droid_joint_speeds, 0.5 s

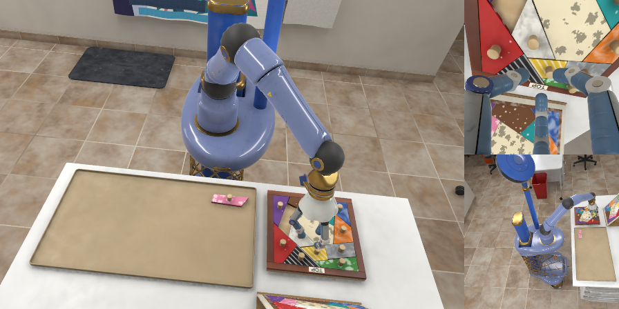R joints -11 35 31 89 -24 50 -30, 528 297 989, 16 10 -98, 18 97 13, 35, tips 0 -26 146, 22 12 146, -22 12 147. Torso joints 546. Base. Camera 1047 68 1788, -70 0 -72, -8 99 7

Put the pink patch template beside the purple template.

[0.63, -0.93, 0.08, 1.32, 0.38, -1.02, -0.08, 0.75, 0.000, 0.000, 0.000, 0.000, 0.000, 0.000, 0.000, 0.000, 0.000, 0.000, 0.000, 0.000, 0.000]
